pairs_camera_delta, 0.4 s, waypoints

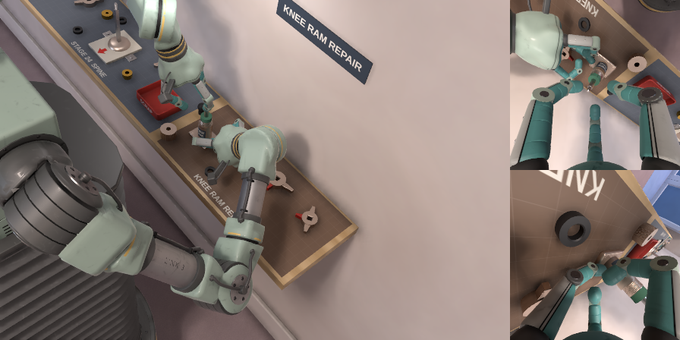R -95 -57 1281, -47 -5 88, -32 -92 -22, 17, tips 0 11 140, 16 10 109, -16 9 109. L -127 -154 1191, 22 53 82, -94 34 3, 43, tips 0 30 146, 25 -14 146, -25 -14 146. Base. Camera 1814, 12 -61 -79

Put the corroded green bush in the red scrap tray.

R: position x=-3 y=+13 z=+15 rotation rx=-1.8 ry=+0.2 rz=-0.1 grip=+16 thumb thumb_x=+0 thumb_y=-48 thumb_z=+18 index index_x=+0 index_y=-1 index_z=+2 middle middle_x=+0 middle_y=+0 middle_z=+0 | L: position x=+20 y=+18 z=+35 rotation rx=-4.8 ry=-15.8 rz=+11.0 grip=-7 thumb thumb_x=+0 thumb_y=-5 thumb_z=+1 index index_x=-5 index_y=+2 index_z=+1 middle middle_x=+4 middle_y=+2 middle_z=+1 | base forward=+0 left=+0 turn_left=+0.0
